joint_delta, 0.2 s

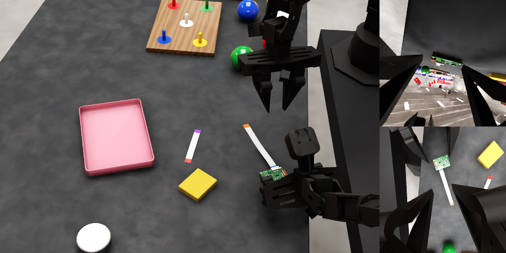R joints 44 8 102 11 63 110, 328 -160 142, -3 20 -98, 94 34 4, 32. L joints 65 39 98 -15 -11 14, 305 -84 22, 30 -76 -58, 93 38 -2, 66. Camera 436 580 779, 5 -72 -69, -100 -8 1

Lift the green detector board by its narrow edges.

L500510496510493494500
